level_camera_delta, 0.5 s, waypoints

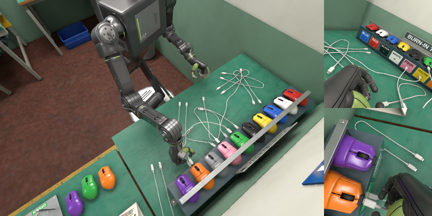R 86 757 148, 73 68 -6, -63 63 -45, 12, tips 17 28 107, 17 67 108, 6 43 74, -10 40 66, -22 39 59. L 190 760 607, -7 47 -88, -100 0 8, 10, tips 17 -29 106, 17 -65 108, 6 -43 74, -10 -40 66, -21 -39 59. Base. Camera 855, -5 87 48, 100 5 0

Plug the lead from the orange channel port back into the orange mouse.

R497502497458503556501t500500500i500500500m500500500r500500500l500500499 L500500500500500500501t500501500i500500500m500500500r500500500l501500499 B500500500
